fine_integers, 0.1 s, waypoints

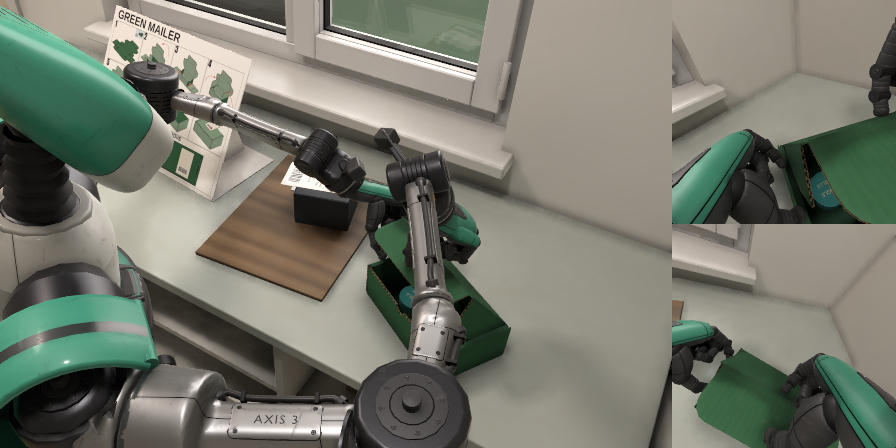R 548 -32 955, -17 16 -97, 98 5 -17, 29, tips 15 16 124, 15 77 125, 6 43 74, -10 40 66, -21 39 59. L 569 85 863, 3 -50 -86, -100 -5 0, 33, tips 15 -13 124, 15 -79 125, 6 -43 74, -10 -40 66, -22 -39 60. Base. Camera 136 -596 1618, 31 68 -66, 91 -41 1
54791,-3168,95471,-20164,-20881,44,2889,1504,1623,12423,1485,7699,12520,647,4326,7411,-1002,4018,6610,-2124,3896,5919,56875,8543,86272,19790,-18777,5383,3277,1509,-1337,12390,1484,-7899,12528,633,-4329,7412,-1002,-3994,6589,-2160,-3881,5968,0,0,0

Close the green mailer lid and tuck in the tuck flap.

53244,-3274,92615,-21142,-22454,-3301,2857,1482,1605,12422,1487,7700,12519,645,4327,7420,-1005,4023,6627,-2106,3956,5855,56767,8457,85449,19800,-18759,5199,3629,1204,-1190,12392,1394,-8413,12543,630,-4355,7383,-1014,-4029,6491,-2135,-3876,5974,-17,9,3
